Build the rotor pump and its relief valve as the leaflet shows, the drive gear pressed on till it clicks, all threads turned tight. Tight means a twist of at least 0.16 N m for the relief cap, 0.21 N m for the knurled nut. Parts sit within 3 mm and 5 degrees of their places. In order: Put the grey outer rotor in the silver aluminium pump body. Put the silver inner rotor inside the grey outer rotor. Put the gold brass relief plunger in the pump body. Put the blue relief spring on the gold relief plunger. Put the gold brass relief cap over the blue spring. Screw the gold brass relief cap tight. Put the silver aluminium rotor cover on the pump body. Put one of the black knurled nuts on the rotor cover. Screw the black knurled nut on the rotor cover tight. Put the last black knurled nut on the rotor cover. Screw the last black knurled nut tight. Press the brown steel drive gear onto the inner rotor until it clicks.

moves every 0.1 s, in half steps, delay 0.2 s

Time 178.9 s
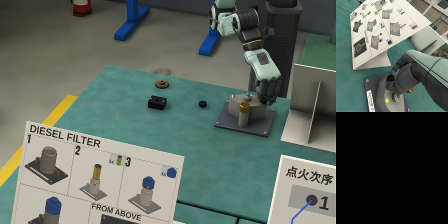C535 R583755638501600498545498411017t516532649i524582650m508554584r487550574e554731742

Rt490509500i509491500
Rt500510499i501491499
Rt508512499i495489498
Rt510512499i493489497
Rt511508500i496494498
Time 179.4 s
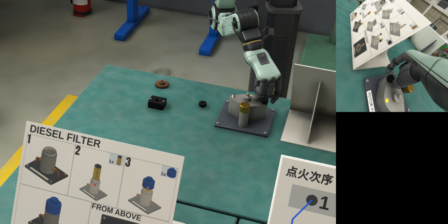C535 R583755638500600498545498411001t501542649i537571650m508554584r487550574e554731742

Ri496495498
Rt512507499i496495498
Rt512506498i494495497
Rt513507497i493495497
Rt513508497i493494497
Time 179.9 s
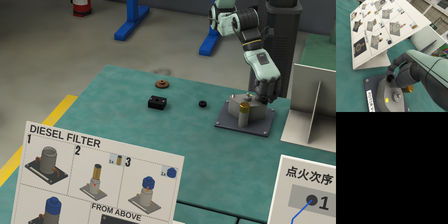C535 R583755638501600498545498411003t507540650i532572650m508554584r487550574e554731742

Rt512510497i493493497
Rt511512496i495491497
hold
Rt503499499i498503500
Rt501496500i499505500
